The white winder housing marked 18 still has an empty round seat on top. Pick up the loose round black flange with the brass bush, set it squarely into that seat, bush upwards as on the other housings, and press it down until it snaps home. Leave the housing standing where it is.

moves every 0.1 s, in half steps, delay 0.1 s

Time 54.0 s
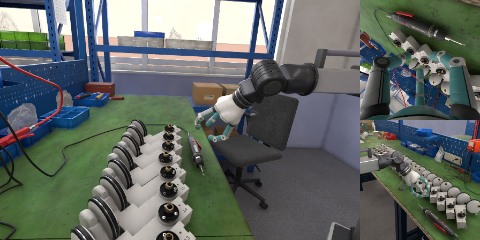C518 R526557409450574545465530411044t500470647i526515646m474515647e581512385

hold
hold
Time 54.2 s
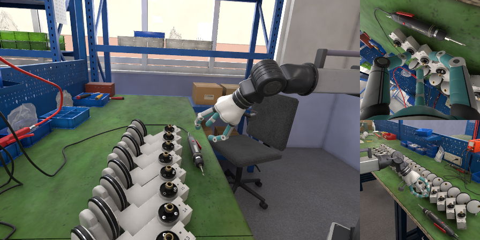C518 R526557409450574545465530411044t500470647i526515646m474515647e581512385

done
